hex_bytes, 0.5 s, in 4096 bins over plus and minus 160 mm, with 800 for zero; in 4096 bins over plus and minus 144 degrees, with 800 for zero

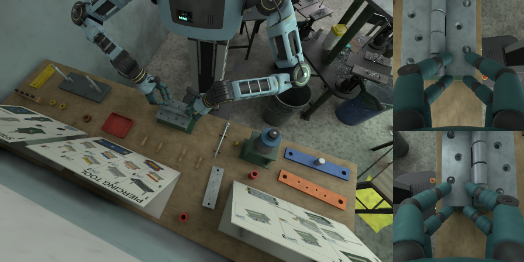R -171 673 459, 52 82 -22, -39 0 -92, 16, tips 19 -16 131, 19 16 131, -19 15 130, -19 -15 131. L -44 673 404, -51 83 21, 39 0 92, 15, tips 19 15 131, 19 -16 131, -19 -15 131, -19 15 130. Base. Camera 1558, -3 91 41, 100 4 0

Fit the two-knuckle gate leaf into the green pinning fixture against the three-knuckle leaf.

8DF8185D68038027AAB2D80080080080080E7FC8007EB7F98008407F081A7B65258097F07B8CE380080080080080080080083B7F18007D77FA800800800
